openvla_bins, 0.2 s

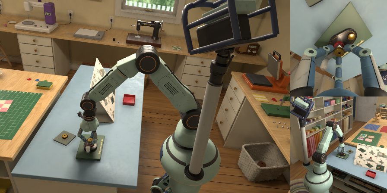R -297 231 1182, -12 83 55, 95 -6 30, 33, tips 0 -24 147, 21 12 147, -21 13 147. Base. Camera 958, 12 -83 -55

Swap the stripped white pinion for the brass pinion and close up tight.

129 128 128 128 128 128 41 128 132 128 124 126 128 132 126 128 128 128 128
